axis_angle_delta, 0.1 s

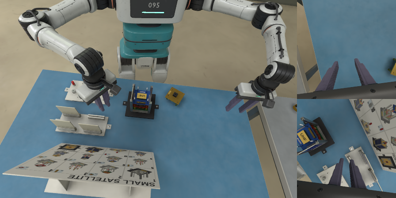R 510 -235 1013, -1 0 -100, 66 -75 -1, 20. L 558 349 989, 0 0 -100, -20 -98 0, 52. Base. Camera 834 -138 1603, -50 13 -86, 12 99 8

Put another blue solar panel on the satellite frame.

right position: 2.9 -4.0 -0.7; rotation: 0.00 -0.04 1.00 17.0
left position: 0.0 0.0 0.0
